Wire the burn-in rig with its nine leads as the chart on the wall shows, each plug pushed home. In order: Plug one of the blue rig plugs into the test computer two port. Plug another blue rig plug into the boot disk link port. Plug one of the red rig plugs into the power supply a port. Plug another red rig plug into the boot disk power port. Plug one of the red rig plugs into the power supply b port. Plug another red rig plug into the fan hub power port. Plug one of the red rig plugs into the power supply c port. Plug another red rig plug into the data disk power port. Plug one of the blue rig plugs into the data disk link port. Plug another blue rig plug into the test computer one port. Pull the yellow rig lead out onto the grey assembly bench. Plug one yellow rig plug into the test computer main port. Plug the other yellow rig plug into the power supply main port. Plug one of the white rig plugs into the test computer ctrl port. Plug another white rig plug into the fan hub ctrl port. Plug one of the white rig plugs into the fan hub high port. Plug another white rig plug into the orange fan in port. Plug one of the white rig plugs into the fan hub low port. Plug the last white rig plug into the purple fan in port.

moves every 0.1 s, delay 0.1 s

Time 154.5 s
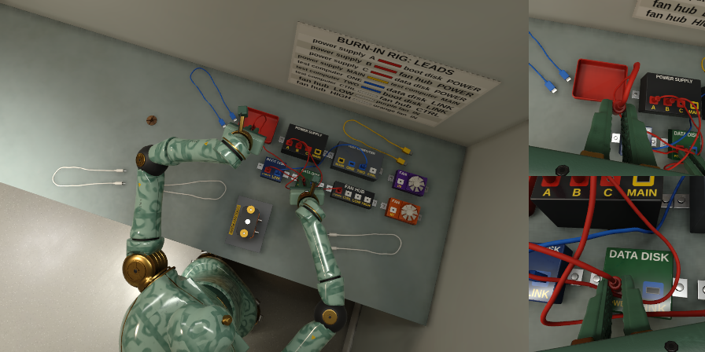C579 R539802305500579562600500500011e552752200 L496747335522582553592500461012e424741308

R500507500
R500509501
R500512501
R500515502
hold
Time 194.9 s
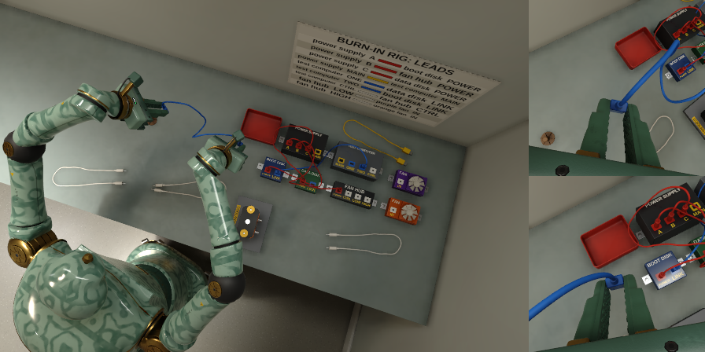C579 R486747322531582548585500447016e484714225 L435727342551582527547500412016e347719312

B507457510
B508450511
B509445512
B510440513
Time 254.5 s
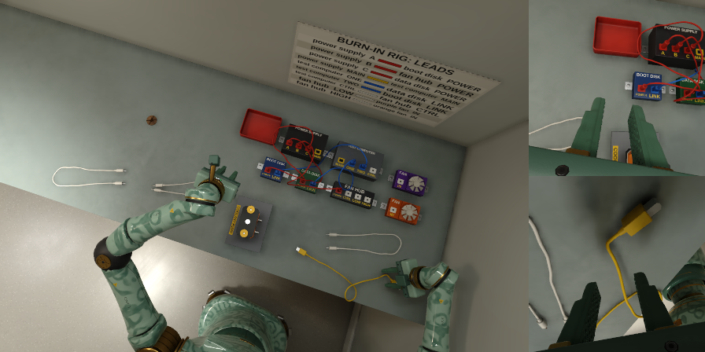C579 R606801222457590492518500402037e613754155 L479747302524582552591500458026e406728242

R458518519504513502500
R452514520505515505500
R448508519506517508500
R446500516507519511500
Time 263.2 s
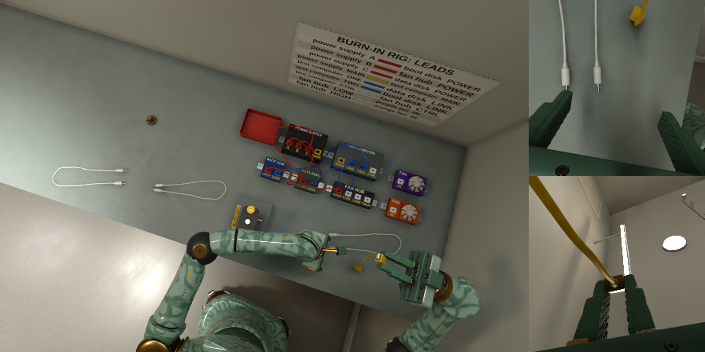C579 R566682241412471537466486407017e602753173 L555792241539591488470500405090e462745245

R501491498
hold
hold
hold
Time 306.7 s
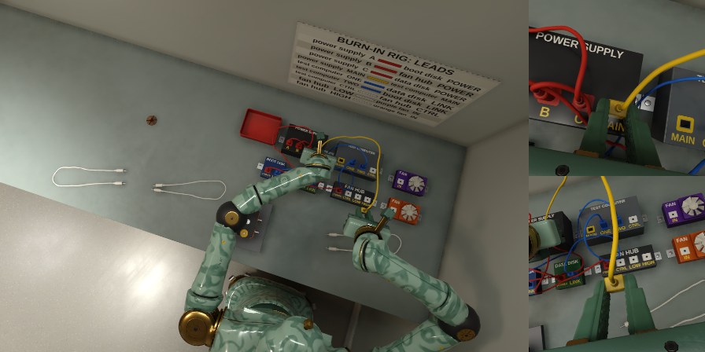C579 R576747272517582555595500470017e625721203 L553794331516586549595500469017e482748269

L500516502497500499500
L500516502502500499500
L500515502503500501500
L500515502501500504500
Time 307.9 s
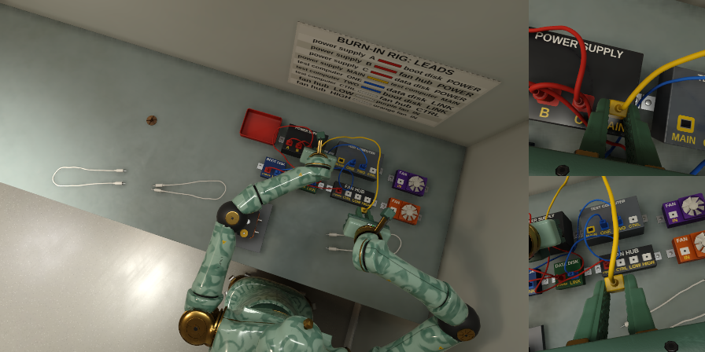C579 R576747272517582555595500470017e625721203 L553794331516586548595500469017e482749269

hold
L500507500
L499501499497500501510
L499500499
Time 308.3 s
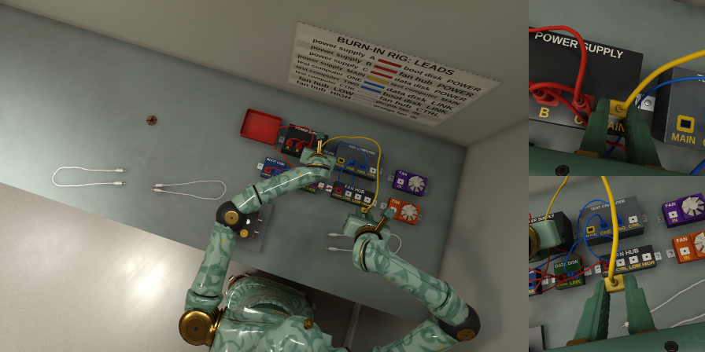C579 R576747272517582555595500470017e625721203 L553794331516586549595500469017e482749269

hold
hold
L500499499
hold
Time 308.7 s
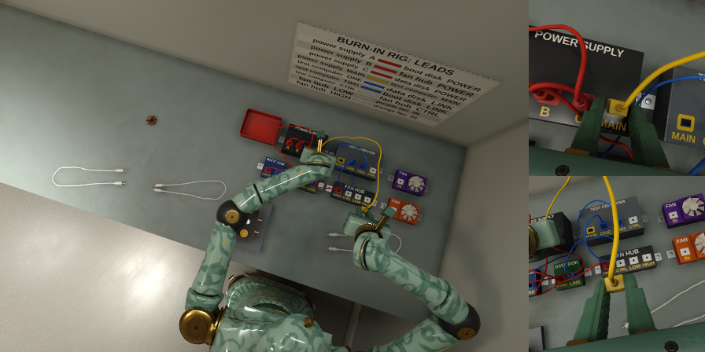C579 R576747273517582555595500470017e625721203 L553794330516587547595500469027e482748269

hold
hold
hold
R498505508499500500500 L498490495e495490499
R496512518 L496478490
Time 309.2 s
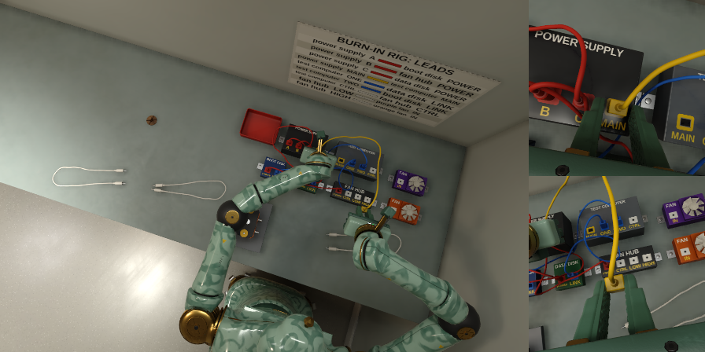C579 R576747273517582555595500470017e625721203 L553794330516587547595500469027e482748269

R495519529498500500500 L491464486501501500500
R495525536498500501500 L487458483501503500500
R496527540 L478457485501507500500
R497528541500500501500 L470460489501510499500
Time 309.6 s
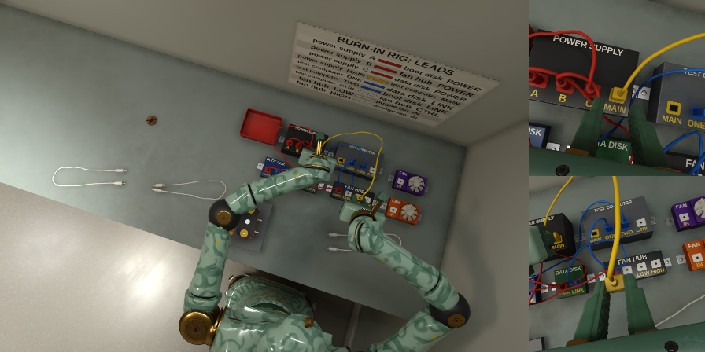C579 R574754284517584552595500470017e620725210 L550781325517586547594500467027e476740268

R497528541500500500500 L463463493501513499500
R498528541 L460466495502515499500
R500527541501501499500 L460467495502517499500
R501527541503501499500 L460468495502517498500
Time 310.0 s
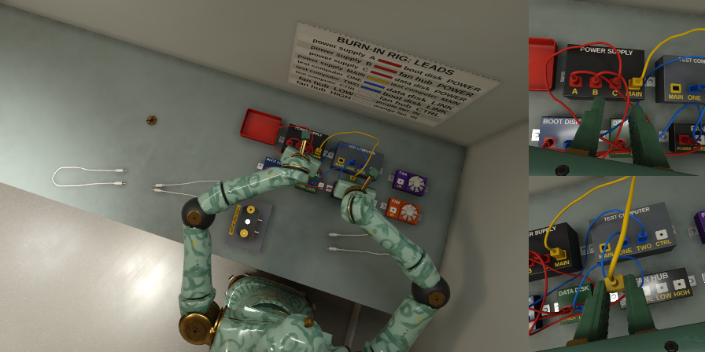C579 R573766301516585551595500470017e613732220 L536766322526585546587500451027e457734268

R501529539 L459467495502516498500
R501532534503500499500e483529515 L460469495502515499500
R500531521503500499500 L467473495502513499500
R500527509 L475480497501511500500
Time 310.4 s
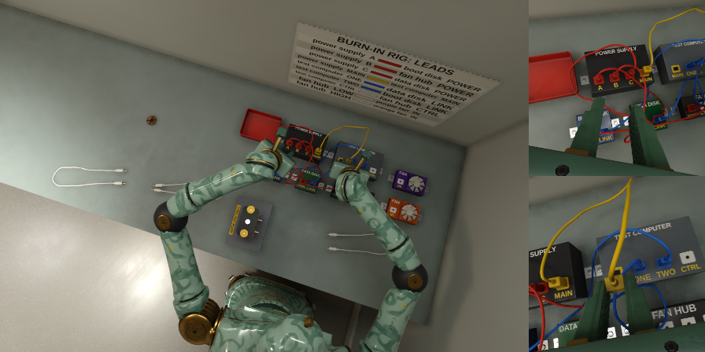C579 R573778317518583553595500469017e604742228 L520753320538583541574499433027e440734266

R500516502 L486488498
L495495499500502500500
hold
hold
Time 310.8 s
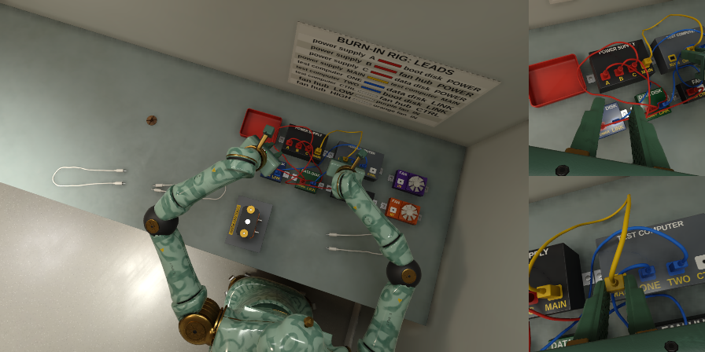C579 R573786319518582554595500469017e603747229 L513747319543582538567500426027e435734264

R500499499
hold
hold
R506499504
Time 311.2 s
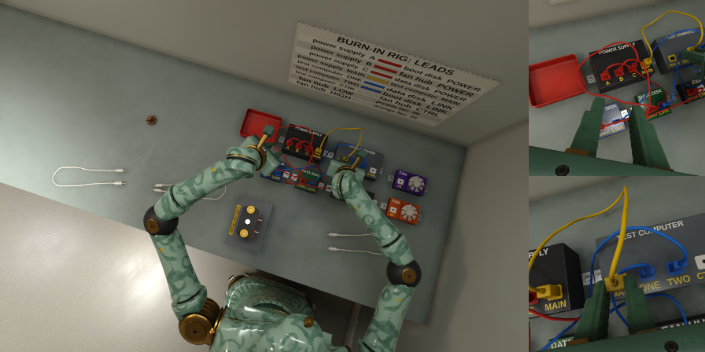C579 R573785319518582554595500469017e603747229 L513747319543582538567500426027e435734264

R511501508
R509508507
R503515503500499500500
R500520500
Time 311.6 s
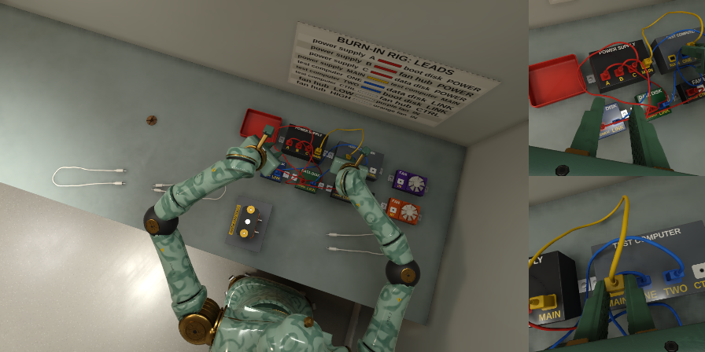C579 R576787322518582554595500469017e603748229 L513747319543582538567500426027e435734264

R499520499
R496514500
R494506501
R495500500
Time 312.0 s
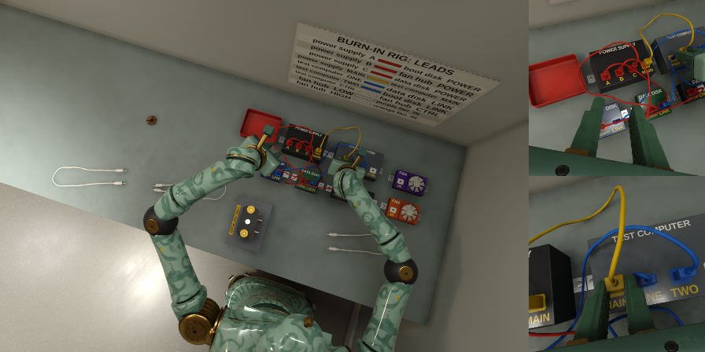C579 R575794322517582555595500470017e603752230 L513747319543582538567500426027e435734264

R498497500
hold
hold
hold
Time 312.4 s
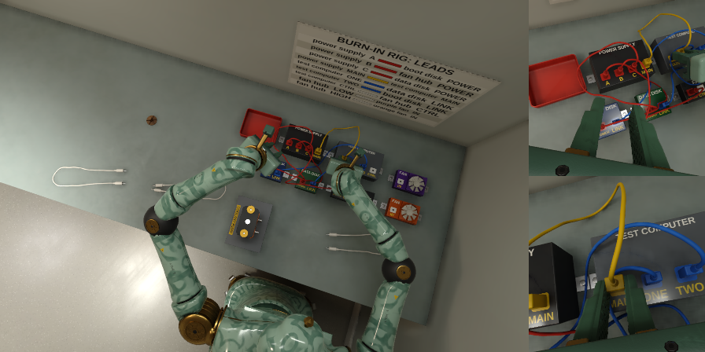C579 R574794323518582554595500469017e602752230 L513747319543582538567500426027e435734264

R499500500
R498502500501501500500
R499504500
R499505500
R500507499
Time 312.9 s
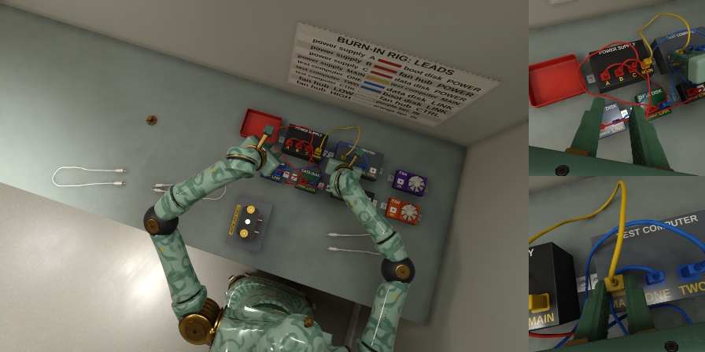C579 R574795323518582555595500469017e602752230 L513747319543582538567500426027e435734264

R500509500
R500508500
hold
hold
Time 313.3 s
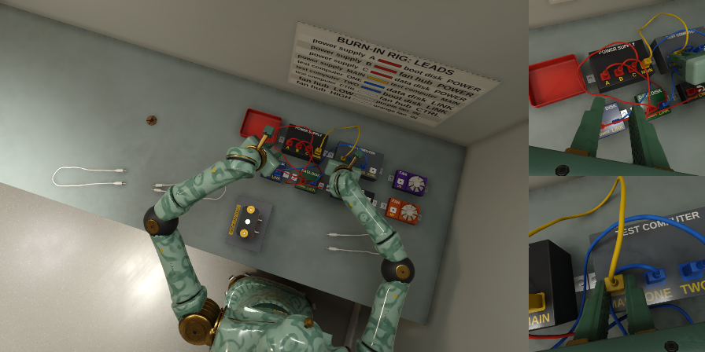C579 R574796323518581555595500469017e602753230 L513747319543582538567500426027e435734264

R500506501
R500509501
R500512502 L500500500
R501515502
R501513502
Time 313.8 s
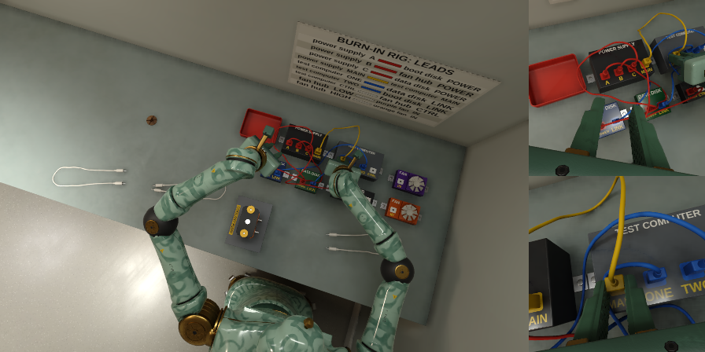C579 R574798323518581555595500468017e602754230 L513747318543582538567500426027e435734264

hold
hold
R501514502
R501515502
R501516502
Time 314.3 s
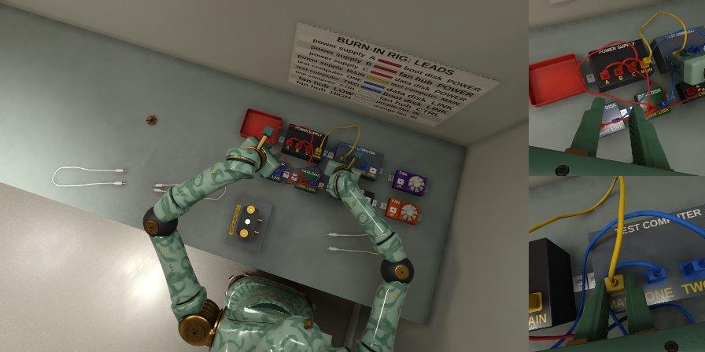C579 R574798323518581556595500469017e602754230 L513747318543582539567500426027e434734264

hold
hold
R500508500
R500501498497500501510
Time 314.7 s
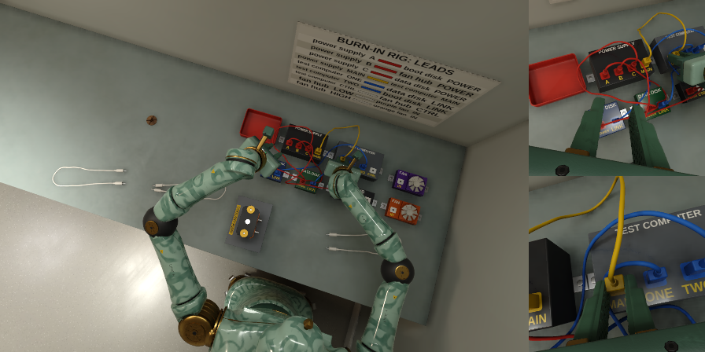C579 R574798323518580557595500469017e602755230 L513747318543582539567500426027e434734264

R500499498
R500498498499500500500
R499497498
hold
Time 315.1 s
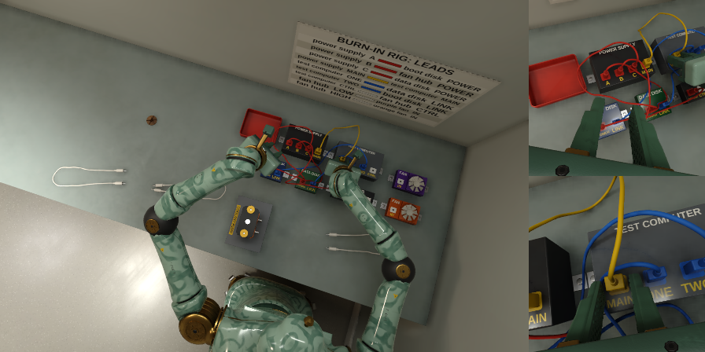C579 R574798322518582555595500469027e602754230 L513747319543582538567500426027e434734264

hold
hold
hold
R498488493
R496475488501500500500
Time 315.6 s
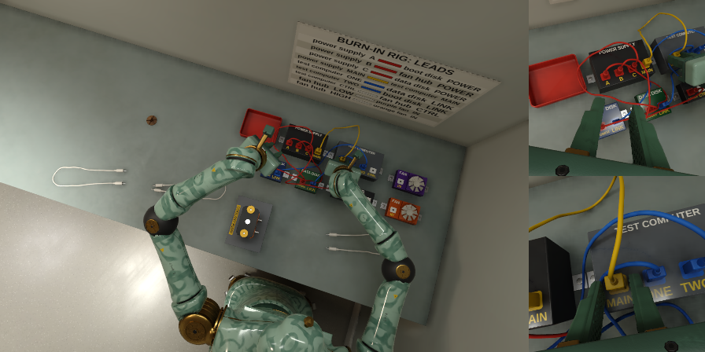C579 R574797322518582555595500469027e602753230 L513747319543582538567500426027e434734264

R496457489504502502500e510481493
R497447495508504505500
R499442504511505508500
R499441510513506511517
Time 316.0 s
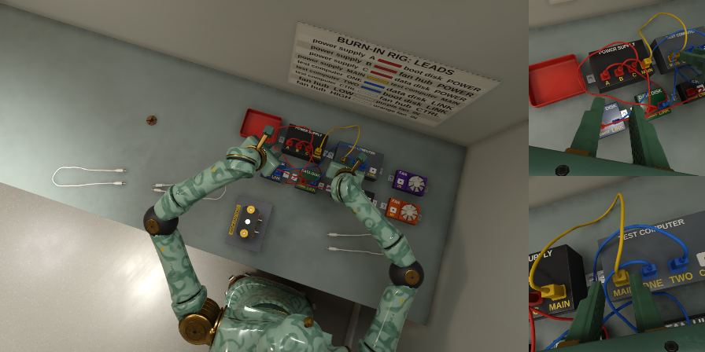C579 R572782319517579559594505466027e606746228 L513747319543582538567500426027e434734264

R499444512514505513500
R498447513514503514500
R496452512512501516500
R494456510510500517500
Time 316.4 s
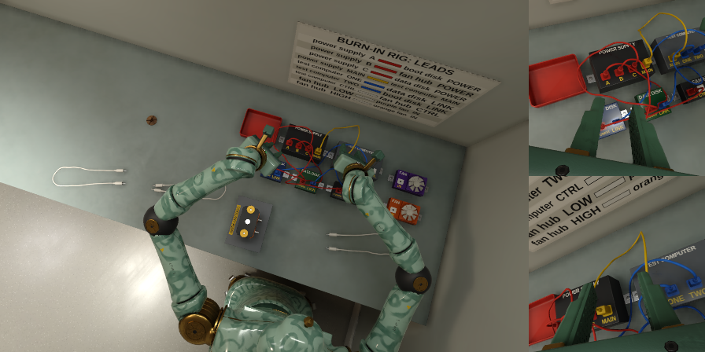C579 R572759323508569572589528463044e607740226 L513747319543582538567500426027e434734264

R492460507509499518500
R491463505507497519500e501503500
R490469501504496519500e501505500
R489474498502495519500e500505502
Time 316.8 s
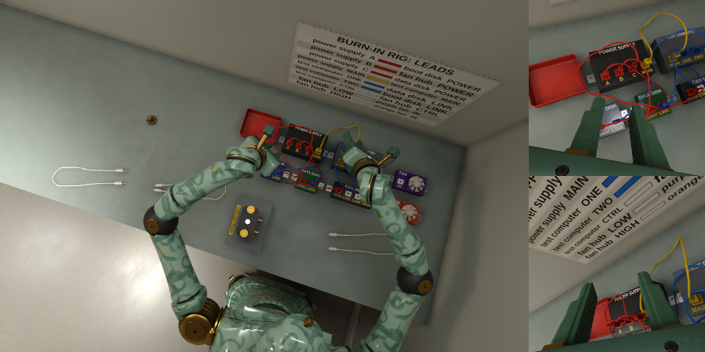C579 R569742327490560580579554469044e607739225 L513747319543582538567500426027e434734264

R488478495500494519500
R488483493498493519500
R490488490496493518500
R490493487494493517500
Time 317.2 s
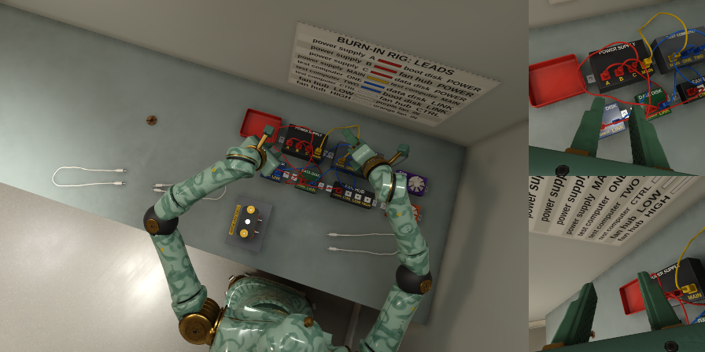C579 R564733325468555578563573475044e608741226 L513747319543582538567500426027e434734264

R491497485492493517500
R491501483490492516500
R493505481489492515500
R494508479488493514500
